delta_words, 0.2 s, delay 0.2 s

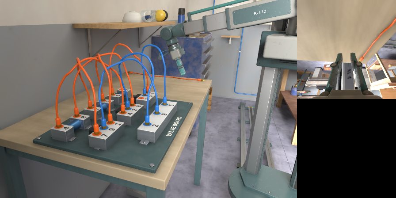R 193 286 1246, 37 92 -8, 19 0 98, 24. Base. Camera 355, 0 34 94, 100 0 0

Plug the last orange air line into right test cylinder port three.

R right 59 down 9 away 61 tipnear 4 cw 11 tipright 13
